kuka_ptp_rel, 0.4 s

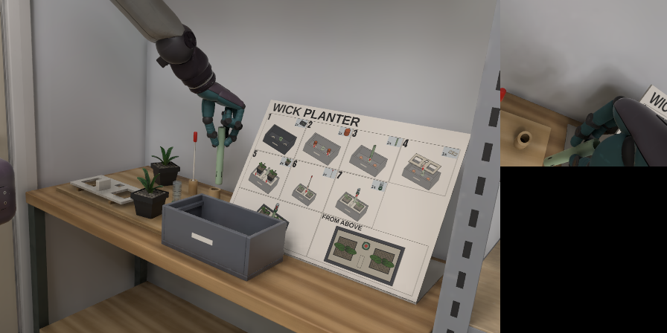R joints -8 42 -25 92 2 11 23, 655 -136 174, 5 -4 -100, 86 -50 6, 7, tips 16 33 125, 24 55 126, 6 56 126, -10 41 57, -21 41 52. Torso joints 773. Base. Camera -313 -588 410, 90 35 -26, 38 -92 7

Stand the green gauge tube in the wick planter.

PTP_REL {A1 12.96, A2 -10.79, A3 7.59, A4 11.21, A5 -2.36, A6 -3.51, A7 -8.58}
GRIP(0.0)
SET_thumb({thumb_x -0.2, thumb_y 1.0, thumb_z -0.2})
SET_ring({ring_x -0.9, ring_y 0.7, ring_z -0.3})
